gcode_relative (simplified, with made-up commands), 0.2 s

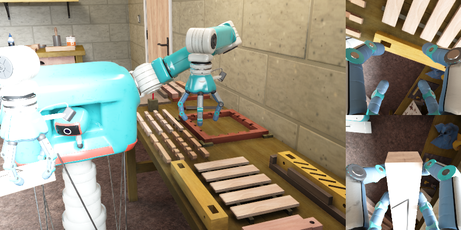R 531 -160 199, 5 -1 -100, 77 -64 4, 51, tips 0 -32 122, 32 0 122, 0 33 123, -32 0 123. L 408 297 208, 0 -1 -100, 51 86 0, 71, tips 0 42 124, 42 0 123, 0 -42 123, -42 0 123. Base. Camera 1186 -149 508, -86 40 -31, 42 91 -2

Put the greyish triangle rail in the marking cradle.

T1 G91 G1 X0.5 Y0.0 Z-0.3 A0.0 B0.0 C0.0 S36.5
T2 G91 G1 X0.5 Y0.0 Z-0.2 A0.0 B0.0 C0.0 S71.0
M100 (base) -5.8 3.8 -4.1
